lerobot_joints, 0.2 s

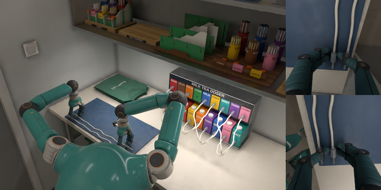R joints 140 43 -97 117 110 -72 124, 369 -5 25, -1 -6 -100, 89 -45 1, 19, tips 0 -18 145, 12 18 146, -12 18 147. L joints 102 82 -68 87 92 -89 2, 572 380 25, 6 5 -100, -88 47 -3, 19, tips 0 18 145, 12 -18 146, -12 -18 147. Torso joints 368. Base. Camera -643 -316 1060, 82 17 -55, 20 -98 0
{"right_j1.pos": 140.2, "right_j2.pos": 42.7, "right_j3.pos": -97.1, "right_j4.pos": 117.0, "right_j5.pos": 109.7, "right_j6.pos": -71.8, "right_j7.pos": 123.6, "right_grip.pos": 15, "right_thumb_x.pos": 0.0, "right_thumb_y.pos": -18.3, "right_thumb_z.pos": 145.2, "right_index_x.pos": 11.5, "right_index_y.pos": 18.0, "right_index_z.pos": 146.3, "right_middle_x.pos": -11.5, "right_middle_y.pos": 17.9, "right_middle_z.pos": 146.7, "left_j1.pos": 101.5, "left_j2.pos": 81.9, "left_j3.pos": -67.6, "left_j4.pos": 87.1, "left_j5.pos": 92.4, "left_j6.pos": -89.1, "left_j7.pos": 1.9, "left_grip.pos": 15, "left_thumb_x.pos": 0.0, "left_thumb_y.pos": 18.3, "left_thumb_z.pos": 145.0, "left_index_x.pos": 11.5, "left_index_y.pos": -18.1, "left_index_z.pos": 146.5, "left_middle_x.pos": -11.5, "left_middle_y.pos": -18.4, "left_middle_z.pos": 146.6, "t1.pos": 368.4, "forward.pos": 0.0, "left.pos": 0.0, "turn_left.pos": 0.0}

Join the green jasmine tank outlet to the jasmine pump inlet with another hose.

{"right_j1.pos": 139.8, "right_j2.pos": 42.2, "right_j3.pos": -97.6, "right_j4.pos": 116.7, "right_j5.pos": 109.4, "right_j6.pos": -71.7, "right_j7.pos": 123.6, "right_grip.pos": 16, "right_thumb_x.pos": 0.0, "right_thumb_y.pos": -18.3, "right_thumb_z.pos": 145.7, "right_index_x.pos": 11.5, "right_index_y.pos": 16.9, "right_index_z.pos": 146.8, "right_middle_x.pos": -11.5, "right_middle_y.pos": 16.8, "right_middle_z.pos": 146.7, "left_j1.pos": 101.0, "left_j2.pos": 81.7, "left_j3.pos": -67.9, "left_j4.pos": 87.1, "left_j5.pos": 92.2, "left_j6.pos": -88.6, "left_j7.pos": 1.9, "left_grip.pos": 15, "left_thumb_x.pos": 0.0, "left_thumb_y.pos": 18.3, "left_thumb_z.pos": 145.5, "left_index_x.pos": 11.5, "left_index_y.pos": -16.7, "left_index_z.pos": 146.6, "left_middle_x.pos": -11.5, "left_middle_y.pos": -17.4, "left_middle_z.pos": 146.6, "t1.pos": 368.1, "forward.pos": 0.0, "left.pos": 0.0, "turn_left.pos": 0.0}
